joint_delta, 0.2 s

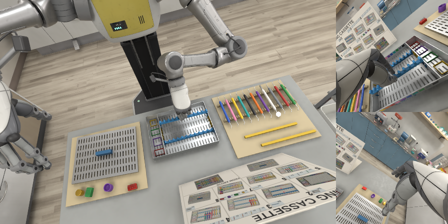R joints 92 64 -59 87 -103 84 -136, 680 -208 395, 0 0 -100, 100 0 0, 104, tips 9 -10 133, 25 112 135, 7 113 135, -11 113 131. L joints 34 37 -55 132 12 -102 73, 536 121 62, 4 2 -100, -100 -3 -4, 0, tips 17 -41 134, 17 -62 135, 7 -49 68, -11 -46 60. Torso joints 752. Base. Camera 882 85 721, -50 -2 -87, 21 97 -15

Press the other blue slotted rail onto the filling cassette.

R500500500499500500500500 L495497485486481507498500t501489496i502510496m500501500r500500500 B500500500
